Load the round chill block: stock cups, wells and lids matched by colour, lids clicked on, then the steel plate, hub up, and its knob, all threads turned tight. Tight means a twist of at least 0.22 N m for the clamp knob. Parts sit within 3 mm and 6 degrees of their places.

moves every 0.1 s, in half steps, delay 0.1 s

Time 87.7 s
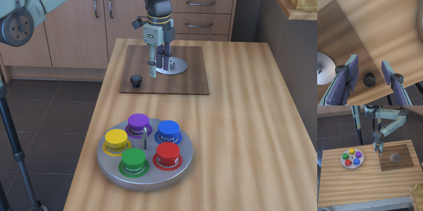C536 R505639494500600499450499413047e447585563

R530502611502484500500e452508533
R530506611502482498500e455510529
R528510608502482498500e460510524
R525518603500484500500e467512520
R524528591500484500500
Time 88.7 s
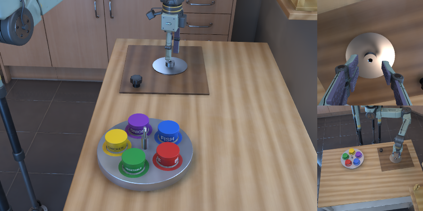C536 R515648532499600500472500404047e434592572

hold
R500514500
R500528500
R498536500
R500532500498500498500e493512505
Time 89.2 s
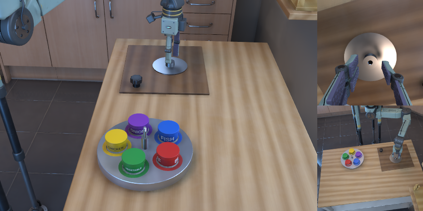C536 R515653532499600500472500404047e434595572

R500522500
R500512500500500500474
R500506498500502500500
R500502500500504500500
R500500500500504500500
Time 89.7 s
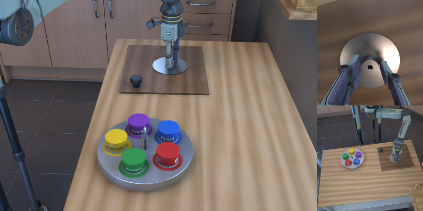C536 R515656532500600500471500404031e434596572

hold
hold
R499482496500498500500
R497464485500494500500
R491450453500490500500
